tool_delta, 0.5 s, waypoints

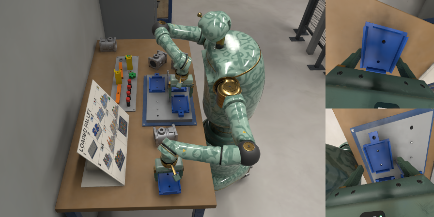R 95 996 1068, 0 100 -2, -100 0 -3, 97. L 26 1076 625, 0 100 0, -99 0 -11, 94. Base. Camera 1104, 0 72 70, 100 0 0

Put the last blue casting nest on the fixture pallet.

R472561414499499506445 L435501417501500555490 B500500500
